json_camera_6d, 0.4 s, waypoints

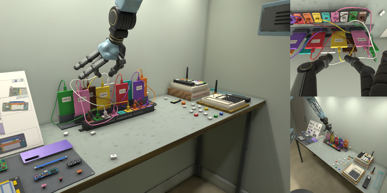R -185 -109 986, -35 69 63, -81 11 -58, 35, tips 0 -30 176, 30 126 156, 0 28 178, -30 128 154. Base. Camera 1231, 0 -96 -29
{"arm": {"position": [-0.185, -0.109, 0.986], "rotation": [0.468, 0.714, -0.520, -0.810, 0.112, -0.575], "gripper": 0.035, "thumb": [0.000, -0.030, 0.176], "index": [0.030, 0.126, 0.156], "middle": [0.000, 0.028, 0.178], "ring": [-0.030, 0.128, 0.154]}, "base": [0.000, 0.000, 0.000]}

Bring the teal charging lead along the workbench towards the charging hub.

{"arm": {"position": [-0.179, -0.118, 0.977], "rotation": [0.468, 0.714, -0.520, -0.810, 0.113, -0.575], "gripper": 0.036, "thumb": [0.000, -0.031, 0.176], "index": [0.030, 0.126, 0.156], "middle": [0.000, 0.028, 0.178], "ring": [-0.030, 0.129, 0.153]}, "base": [0.000, 0.000, 0.000]}
